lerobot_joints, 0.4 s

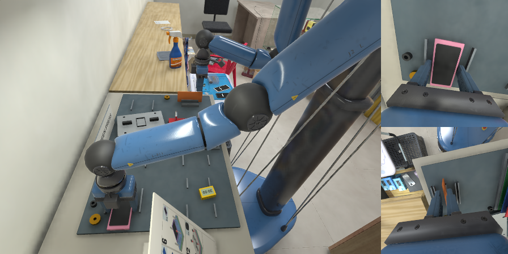R joints 12 -13 117 0 -105 -12, 347 -270 93, 0 0 -100, 0 100 0, 15. L joints 7 36 40 0 -76 83, 618 278 25, 0 0 -100, -100 0 0, 64. Torso joints 790. Base. Camera 470 555 593, -9 -73 -68, -100 6 6
{"right_j1.pos": 11.7, "right_j2.pos": -12.7, "right_j3.pos": 117.3, "right_j4.pos": 0.2, "right_j5.pos": -104.7, "right_j6.pos": -11.9, "right_grip.pos": 16, "left_j1.pos": 6.7, "left_j2.pos": 35.7, "left_j3.pos": 40.3, "left_j4.pos": 0.1, "left_j5.pos": -75.8, "left_j6.pos": 83.4, "left_grip.pos": 68, "t1.pos": 790.2, "forward.pos": 0.0, "left.pos": 0.0, "turn_left.pos": 0.0}

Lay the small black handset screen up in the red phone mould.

{"right_j1.pos": 11.7, "right_j2.pos": -12.7, "right_j3.pos": 117.3, "right_j4.pos": 0.2, "right_j5.pos": -104.7, "right_j6.pos": -11.8, "right_grip.pos": 16, "left_j1.pos": 6.7, "left_j2.pos": 35.9, "left_j3.pos": 39.1, "left_j4.pos": 0.1, "left_j5.pos": -74.9, "left_j6.pos": 83.4, "left_grip.pos": 68, "t1.pos": 790.2, "forward.pos": -0.1, "left.pos": 0.2, "turn_left.pos": 0.0}
